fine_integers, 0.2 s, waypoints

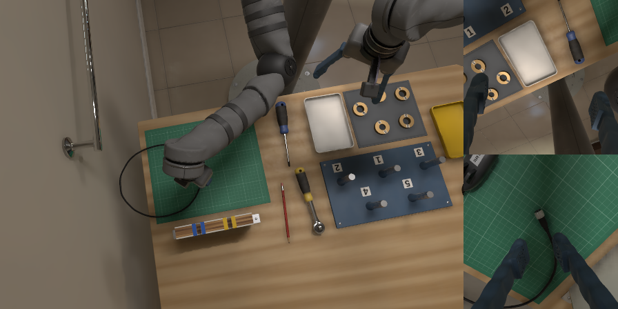R 583 -359 75, 0 -2 -100, 56 83 -1, 30. L 416 2 299, 0 0 -100, -46 -89 0, 124. Camera 726 -259 953, -23 0 -97, 2 100 0
58327,-35886,7534,9209,29929,-253,3034,41607,195,29863,30511,-7447,9,12400

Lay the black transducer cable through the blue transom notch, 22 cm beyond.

58257,-35002,5434,5511,30940,-6,3034,41606,206,29861,30510,-7445,5,12400
